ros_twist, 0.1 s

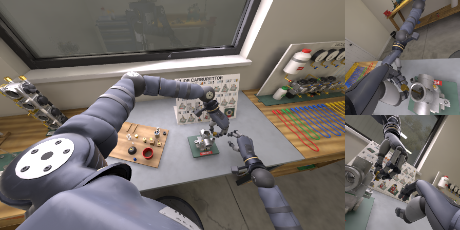R 562 -52 72, 52 49 -70, 64 31 70, 23, tips 15 28 124, 23 65 125, 6 66 125, -10 41 66, -22 39 59. L 518 31 119, -1 0 -100, 10 99 0, 10, tips 15 -34 124, 24 -59 125, 5 -58 125, -10 -43 56, -22 -42 50. Base. Head 32 48. Camera 117 41 632, 56 36 -74, 54 -84 0

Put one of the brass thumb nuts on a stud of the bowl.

right_twist: {linear: {x: 0.000, y: 0.000, z: 0.000}, angular: {x: 0.00, y: 0.00, z: 0.00}}
right_gripper: {position: 0.023}
right_thumb: {thumb_x: 0.000, thumb_y: 0.000, thumb_z: 0.000}
right_index: {index_x: 0.000, index_y: 0.000, index_z: 0.000}
right_middle: {middle_x: 0.000, middle_y: 0.000, middle_z: 0.000}
right_ring: {ring_x: 0.000, ring_y: 0.000, ring_z: 0.000}
right_little: {little_x: 0.000, little_y: 0.000, little_z: 0.000}
left_twist: {linear: {x: -0.004, y: -0.003, z: -0.064}, angular: {x: 0.00, y: 0.00, z: 0.00}}
left_gripper: {position: 0.000}
left_thumb: {thumb_x: 0.000, thumb_y: 0.000, thumb_z: 0.000}
left_index: {index_x: 0.000, index_y: 0.000, index_z: 0.000}
left_middle: {middle_x: 0.000, middle_y: 0.000, middle_z: 0.000}
left_ring: {ring_x: 0.000, ring_y: 0.000, ring_z: 0.000}
left_little: {little_x: 0.000, little_y: 0.000, little_z: 0.000}
cmd_vel: {linear: {x: 0.000, y: 0.000}, angular: {z: 0.00}}
head: {pan: 0.00, tilt: 0.00}
